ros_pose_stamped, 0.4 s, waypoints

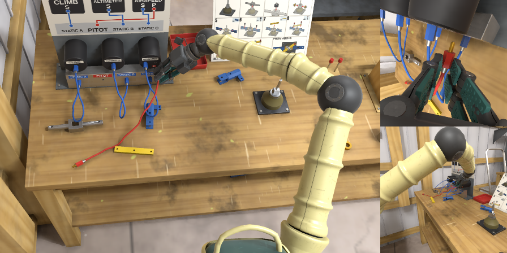R 877 -197 140, 21 64 -74, -24 -70 -67, 15. Camera 22 214 1354, 43 -29 -85, -43 -90 9
pose: {position: {x: 0.8774, y: -0.1968, z: 0.1405}, orientation: {x: -0.921, y: 0.151, z: -0.057, w: 0.355}}
gripper: {position: 0.0153}

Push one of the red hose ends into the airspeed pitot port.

pose: {position: {x: 0.8894, y: -0.1965, z: 0.1472}, orientation: {x: -0.921, y: 0.151, z: -0.057, w: 0.354}}
gripper: {position: 0.0004}
